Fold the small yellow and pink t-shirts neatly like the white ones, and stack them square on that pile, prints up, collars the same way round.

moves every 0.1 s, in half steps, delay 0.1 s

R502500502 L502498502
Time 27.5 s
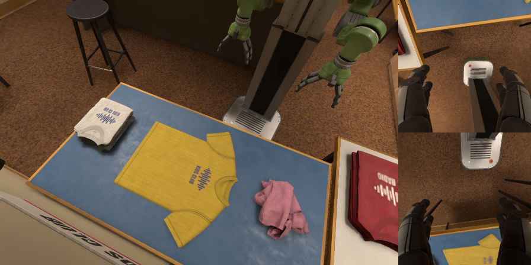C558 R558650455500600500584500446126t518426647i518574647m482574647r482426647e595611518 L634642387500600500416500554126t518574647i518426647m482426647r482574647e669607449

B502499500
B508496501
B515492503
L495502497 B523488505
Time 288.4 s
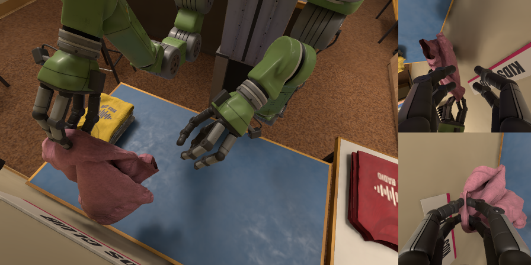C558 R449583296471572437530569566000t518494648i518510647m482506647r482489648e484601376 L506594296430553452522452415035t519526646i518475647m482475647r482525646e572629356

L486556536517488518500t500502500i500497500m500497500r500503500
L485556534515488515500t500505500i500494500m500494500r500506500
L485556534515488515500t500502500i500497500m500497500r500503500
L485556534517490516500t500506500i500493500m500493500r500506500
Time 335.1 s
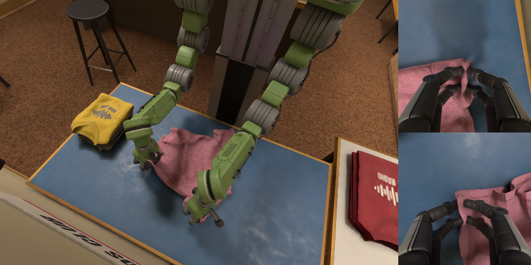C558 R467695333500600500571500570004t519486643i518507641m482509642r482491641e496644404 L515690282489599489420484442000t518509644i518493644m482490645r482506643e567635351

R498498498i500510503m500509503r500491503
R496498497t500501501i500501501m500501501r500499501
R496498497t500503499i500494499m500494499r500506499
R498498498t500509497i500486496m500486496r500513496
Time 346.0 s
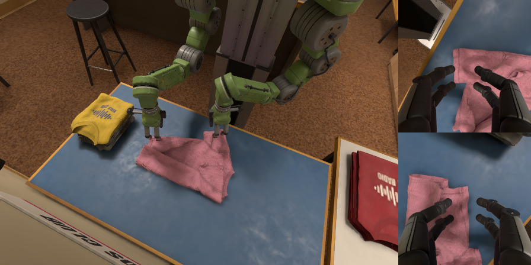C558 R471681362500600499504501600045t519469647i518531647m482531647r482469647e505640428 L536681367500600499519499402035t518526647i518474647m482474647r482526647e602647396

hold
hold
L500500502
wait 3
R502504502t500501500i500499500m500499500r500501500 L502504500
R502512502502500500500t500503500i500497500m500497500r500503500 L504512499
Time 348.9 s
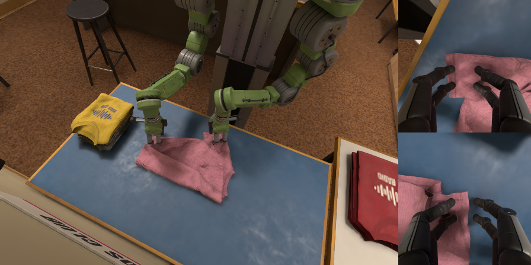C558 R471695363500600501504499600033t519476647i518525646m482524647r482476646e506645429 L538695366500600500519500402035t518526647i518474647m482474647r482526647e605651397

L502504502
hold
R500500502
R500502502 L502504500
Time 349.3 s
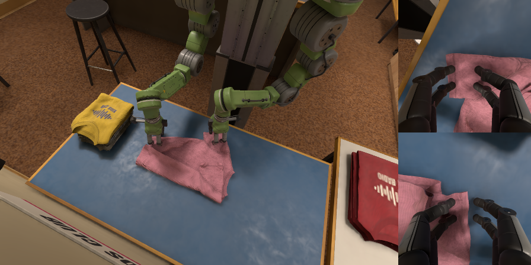C558 R471695363500600501504499600033t519476647i518525646m482524647r482476646e506645429 L537695366500600500518500402035t518526647i518474647m482475647r482526647e605652397

Li500499500m500499500
hold
Lt500501500
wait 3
Rr500499501
Rt500501500i500499500m500499500r500501500 Lt500499500i500501500m500501500r500499500
Rt500504499i500495499m500494499r500505499 Lt500496499i500505499m500505499r500494499
R502502502t500508498i500489497m500488497r500511497 Lt500492498i500512497m500512497r500488497
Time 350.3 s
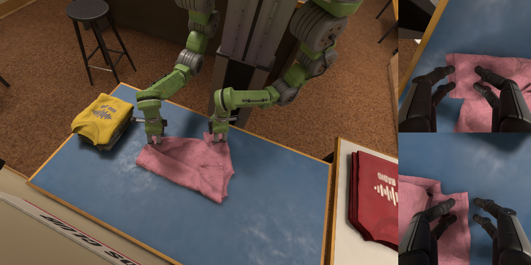C558 R471695363500600501504499600032t519476647i518524646m482524647r482476647e506646429 L537695366500600500518500402035t518526647i518474646m482474646r482526647e605652397

R501502504t500513496i500482494m500481493r500518494 L502504502t500486495i500520493m500520493r500480493
Rt500514495i500480493m500480492r500520493 L502504502t500483494i500523491m500524491r500476491
R499500504t500510497i500487496m500487496r500513496 Lt500488496i500515494m500516494r500484494
Rt500504500i500496500m500495499r500505499 L500502500t500496500i500504500m500506499r500494499
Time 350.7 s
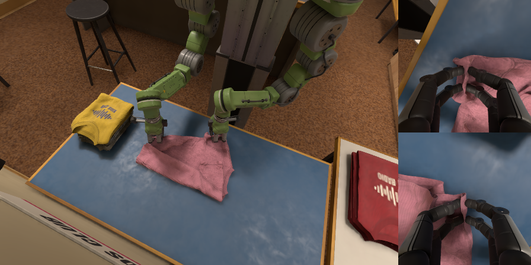C558 R471696363500600501504499600001t519490642i518506641m482508642r482491642e506646430 L538696366500600500518500402001t518511642i518493640m482491641r482508641e606652397

R501500504t500500501i500501501m500499500r500502500 Lt500499502i500500503m500502501r500498501
Rt500496502i500507503m500505502r500496502 L502502500t500501502i500498503m500500501r500500501
R502502502t500493503i500510504m500509504r500492503 L502504502i500497503m500499502r500501502
R502502502t500495503i500508504r500493504
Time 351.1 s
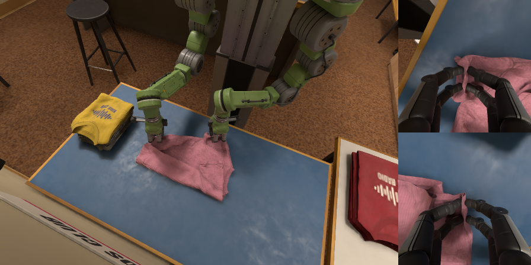C558 R471696364500600501504499600006t519488644i518510643m482510643r482489644e506646430 L537696366500600500518500402003t518511644i518491643m482491643r482509643e605652397

R501502504t500496503r500495503 Lt500502502i500497502m500498502r500502502
Rt500498502i500500501m500500501r500498502 Lt500505503i500495503m500495503r500505503
R501504504t500503499i500494498m500493498r500504499 Li500493503m500493503r500507503
Rt500508497i500486495m500486495r500512496 L502506500t500503502i500495502m500496502r500505502
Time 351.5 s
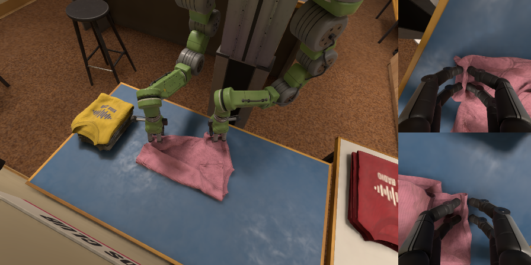C558 R471695364500600500504500600014t519485646i518515646m482516647r482485646e507646431 L537696367500600500518500402006t518512645i518489645m482489645r482511645e605652397

R501504504t500513495i500482492m500481492r500518492 L502506498t500500501i500502500m500502500r500498500
Rt500512495i500483492m500483492r500517492 Lt500496498i500508497m500509497r500491497
R501502504i500486494r500516493 L502504500t500491496i500515494m500515494r500485494
Rt500511495i500484492m500483492r500518491 Lt500488495i500518492m500518491r500482491
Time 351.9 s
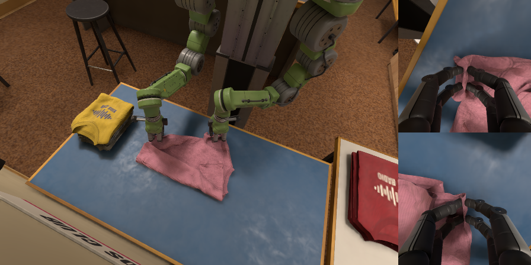C558 R471696365500600501504499600000t519491644i518507644m482508644r482491644e507646431 L537696366500600500518500402003t518511645i518492644m482491645r482509645e605652397

R501502504t500513494i500481491m500480491r500520490 L502504502t500487494i500519490m500521489r500479489
R501504504t500516492i500477487m500476487r500524487 Lt500483492i500524487m500525486r500475486
R501504504t500520490i500473484m500472484r500529483 L502506502t500481490i500528484m500529483r500472483
R501502504500500500500t500521489i500472483m500471482r500531482 L502506500t500479489i500529482m500531481r500470481
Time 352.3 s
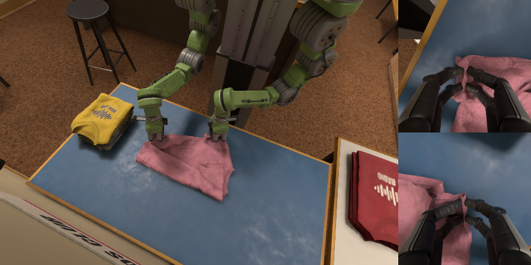C558 R471696365500600500504500600000t519491644i518507644m482507644r482491644e507646432 L537696366500600500518500402001t518510644i518492644m482492644r482508644e605652397

R501502504t500521488i500470481m500470481r500532480 Lt500479488i500530481m500532480r500469480
R499504504t500522488 L502504500t500478488i500531481
hold
R502502502
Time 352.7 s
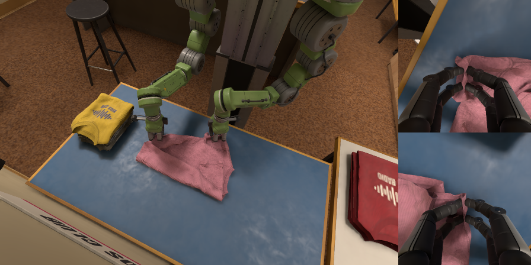C558 R471696366500600500504500600000t519492644i518507644m482507644r482491644e507646432 L537696366500600500518500402001t518509644i518492644m482492644r482508644e605652397

Li500531480
Rm500469480
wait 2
R501496504500502500500 L504502501
R501490506500506500500 L504498501500502500500
R502482509500508500500i500469480 L506492501
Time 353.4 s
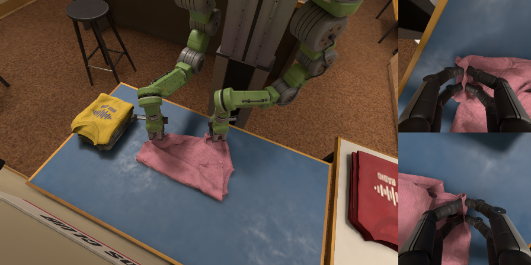C558 R471695366500600500505500600000t519492645i518507644m482507644r482491645e507646433 L538696366500600500518500402001t518509644i518492644m482492644r482508644e605652397

R506476511500510500500t500522487 L506488501500504500500
R508474512500512500500 L508488502
R507474514500514500500 L508488502500504500500
R507478516500512498500 L508490500500504500500
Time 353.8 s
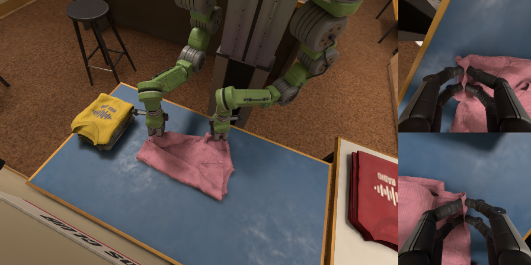C558 R472691368500600500513500599000t518492645i518507644m482507644r482491645e508644434 L539694366500600500516500401001t518509644i518492644m482492644r482508644e606651398

R508482518500512498500 L508492500498504500500
R510484519500512500500 L508494500498506500500
R510486520500512500500 L510494500500506500500
R512486523500512500500 L512494501500506500500
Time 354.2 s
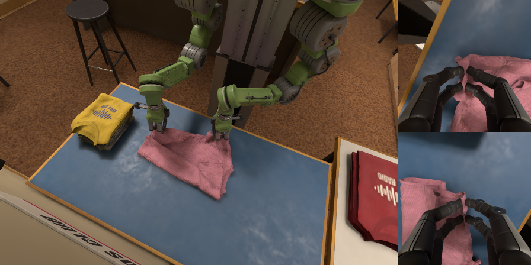C558 R474687372500600500522500598000t518492645i518507644m482507644r482491644e510643437 L540692366500600500512500401001t518509644i518492644m482492644r482508644e607650398

R513486523500512500500 L512494501500506500500
R515488526500512500500 L512496501500506500500
R515492526500512500500 L513498499
R512494523502510500500 L510498500500504500500
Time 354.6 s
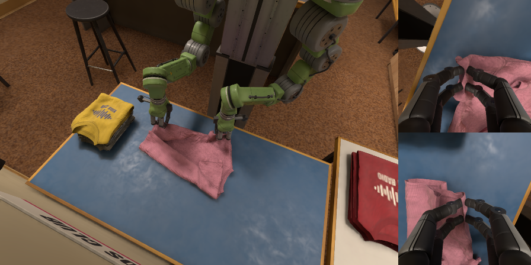C558 R476684377500600499530501595000t518492645i518507644m482507644r482491644e512642441 L543691366500600500508500400001t518509644i518492644m482492644r482508644e609649399

R509496516502506500500 L508498500
R504498509
hold
hold
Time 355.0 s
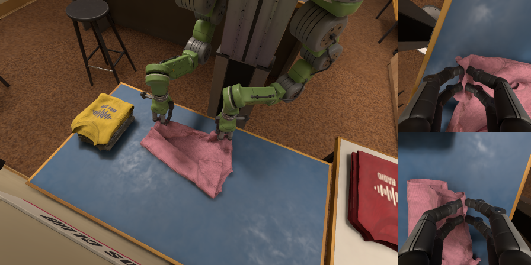C558 R478684380500600500534500594000t518492645i518507644m482507644r482491644e514641444 L544691366500600500507500400001t518509644i518492644m482492644r482508644e610649400

hold
hold
R502500500
hold
R500502500
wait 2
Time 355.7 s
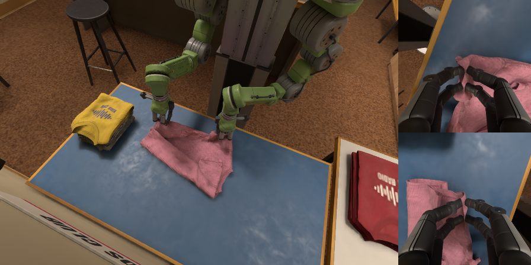C558 R478684380500600500534500594000t518492645i518507644m482507644r482491644e514641444 L544691366500600500507500400001t518509644i518492644m482492644r482508644e610649400

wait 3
R500498500
R501498496 L501500496 B498499500
R502500492 L502500492 B497498500
R502500490 L502498490 B495497500
R502500488 L501498488 B493496500
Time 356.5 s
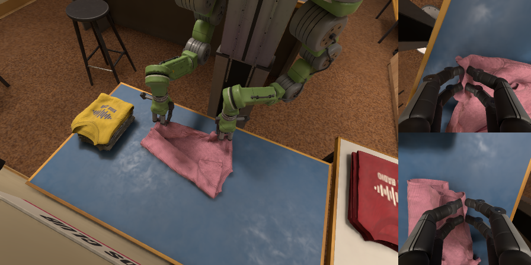C558 R478684379500600500534500594000t518492645i518507644m482507644r482491644e513641444 L544691365500600500507500400001t518509644i518492644m482492644r482508644e609649401

R503498484 L502500482 B491495500
R502498480 L502500480 B490495500
R503498476 L503498478 B490494499
R503500474 L503498474 B488493499
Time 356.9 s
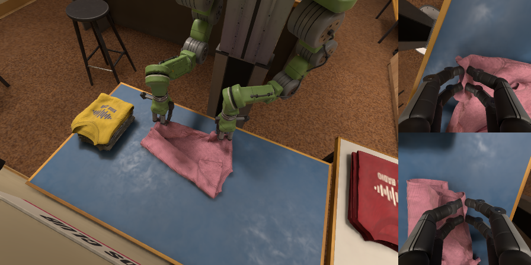C558 R478684380500600500534500594000t518492645i518507644m482507644r482491644e511642445 L544691365500600500507500400001t519509644i518492644m482492644r482508644e607649404

R504500472 L504500470 B487493500
R502500470 L504500470 B487493500
R504498470 L504498470 B486492500
R505498468 L505498468 B486492499
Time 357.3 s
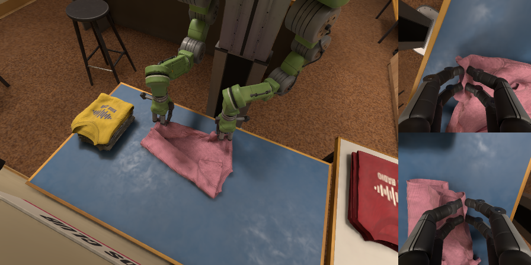C558 R478684379500600501534500594000t518492645i518507644m482507644r482491644e508642447 L544691365500600500506500400001t519509644i518492644m482492644r482508644e604648409

R505498468 L504500470 B485492499
R505498468 L504500470 B486492499
R505498468 L504498470 B486492500
R502498472498500500500 L504498472498500500500 B487493500
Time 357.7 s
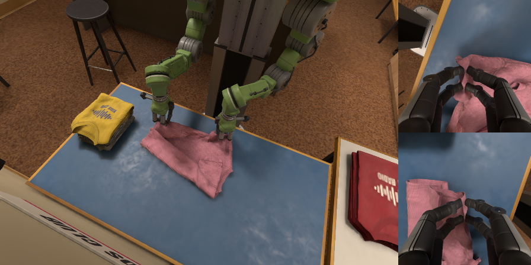C558 R478684379500600501534499594000t518492645i518507644m482507644r482491644e505643448 L544691365500600500506500400001t519509644i518492644m482492644r482508644e600648414

R504500472 L504500472 B487493500
R505500475 L503498474 B488493500
R503498478 L503498478 B490494500
R502498482 L502498482 B491495500
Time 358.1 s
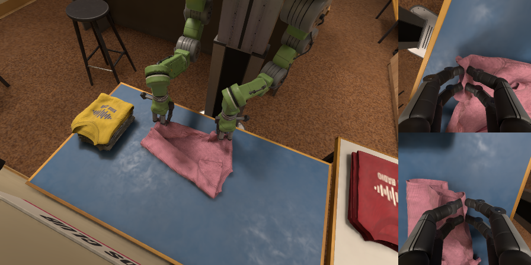C558 R478684380500600500534500594000t518492645i518507644m482507644r482491644e503643449 L544691366500600500506500400001t519509644i518492644m482492644r482508644e597648418

R503498484 L504500482 B493496499
R503498486 L503500486 B494497499
R502500490 L502500492 B496498500
L501500496 B497498500
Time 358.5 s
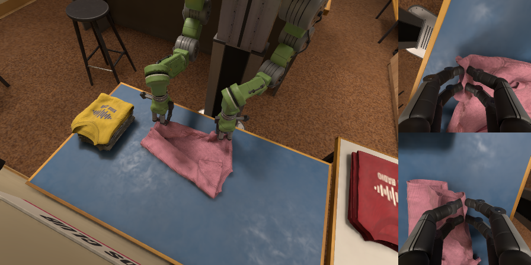C558 R478684380500600500534500594000t518492645i518507644m482507644r482491644e502643449 L544691366500600500506500400001t519509644i518492644m482492644r482508644e595648420

L502500498
hold
hold
hold
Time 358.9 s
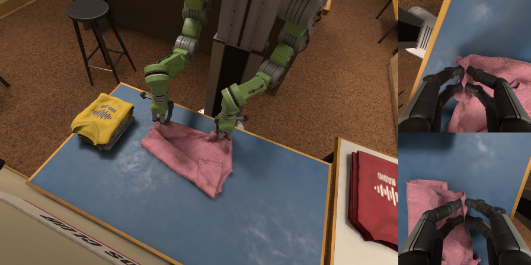C558 R478684380500600500534500594000t518492645i518507644m482507644r482491644e501643450 L544691366500600500506500400001t519509644i518492644m482492644r482508644e594648421

hold
hold
R500492502495502503500 L502494502498502500500
R500486500489504504500 L502490500494504501500
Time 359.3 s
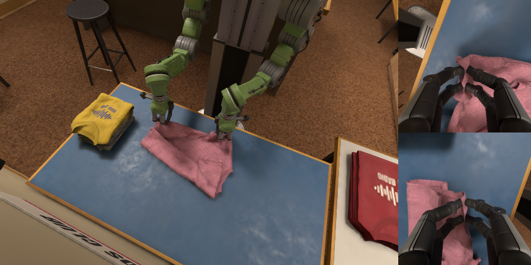C558 R478684380500600500535500594000t518492645i518507644m482507644r482491644e501643450 L544691366500600499506499400001t519509644i518492644m482492644r482508644e594648421

R498480498484508507500 L502484500490508500500
R496476497480510510500 L504480501490510500500
R495476497477510512500 L502478498488510499500
R495478495478510510500 L500478498487510501500
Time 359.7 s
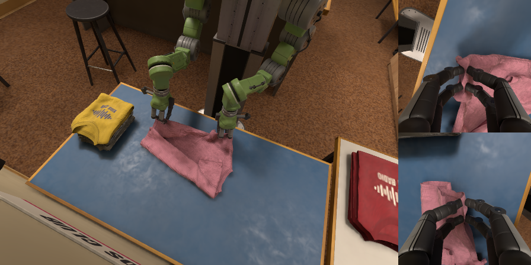C558 R477680379493599487539514591000t518492645i518507644m482507644r482491645e503645454 L544688365500600493500493400001t519509644i518492644m482492644r482508644e596648422

R495478493478510510500 L500480498487510501500
R495480493477510512500 L501480496488510499500
R493480492477510512500 L501480496488510499500r500468480
R493482492477508513500 L501480496487510501500
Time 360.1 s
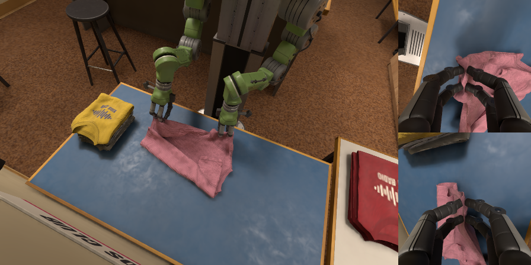C558 R475675376484595472544532584000t518492645i518507644m482507644r482491645e505649460 L544683364499599484493484402001t519509645i518493644m482492644r482508644e597647424

R492482490477506513500 L499480494485510503500
R494484489477506513500 L497480493485512503500
R492484488477506513500 L496480491487512501500
R490486488477506513500 L496480489487510501500
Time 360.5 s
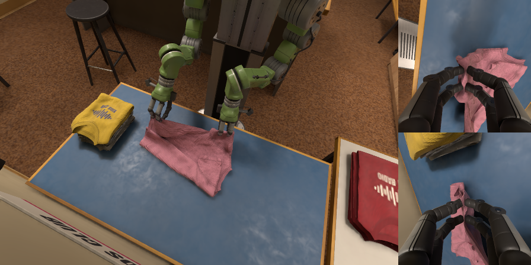C558 R473672373474587458544550575000t518492645i518507644m482507644r482491645e507652466 L544679362495596474485474405001t519509645i518493644m482492644r482507644e600648426

R491486486477506513500 L495482487487510501500
R491488486477506513500 L494482489487510501500
R492490488481506512500 L494484491489508502500
R493492492486504509500 L495488493491506502500
